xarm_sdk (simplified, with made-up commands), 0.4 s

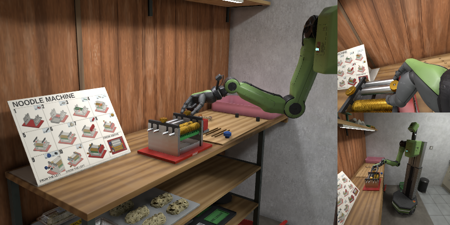R 611 -148 158, 56 53 -64, 68 -73 -1, 31, tips 15 15 123, 13 78 127, 7 44 71, -10 40 65. Base. Camera 633 1263 469, 4 -97 -22, -100 -4 0
arm.set_servo_cartesian([611.1, -147.5, 158.2, -179.2, -50.4, 42.1])
arm.set_gripper_position(275)
arm.move_thumb(14.8, 14.8, 122.9)
arm.move_index(13.5, 78.1, 127.4)
arm.move_middle(6.5, 43.6, 70.7)
arm.move_ring(-9.7, 40.0, 65.4)
base.move(0.0, 0.0, 0.0)

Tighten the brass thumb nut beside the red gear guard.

arm.set_servo_cartesian([611.5, -147.2, 157.8, -179.2, -50.3, 42.1])
arm.set_gripper_position(216)
arm.move_thumb(15.8, 20.4, 123.5)
arm.move_index(13.6, 75.9, 127.4)
arm.move_middle(6.6, 43.5, 73.9)
arm.move_ring(-9.7, 40.1, 65.7)
base.move(0.2, 0.0, 0.0)
